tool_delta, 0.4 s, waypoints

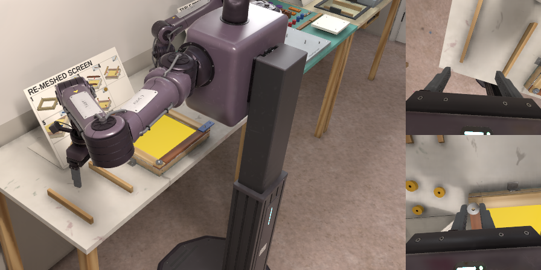R -89 1046 1591, 0 100 0, 81 0 -59, 24. L -277 965 1048, 0 100 0, 36 0 93, 90. Base. Camera 1131, 4 61 79, 100 -7 0

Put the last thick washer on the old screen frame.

R476505504500500500476 L499501500500500500500 B500500500
